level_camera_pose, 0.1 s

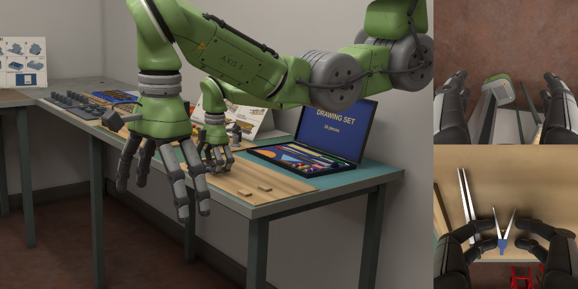R 2 496 1501, -1 100 1, 59 1 -81, 29, tips 19 -23 131, 18 22 130, -18 22 130, -18 -22 130. L -74 278 727, 0 100 0, -68 0 73, 126, tips 18 74 147, 18 -74 147, -18 -74 147, -18 74 147. Base. Camera 495, 1 26 96, 100 -3 0
R500624625499600501559501419029t500500500i500500500m500500500r500500500 L481569432500600500432500573126t500500500i500500500m500500500r500500500 B500500500

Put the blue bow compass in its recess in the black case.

R501625625500600500559500419029t500500499
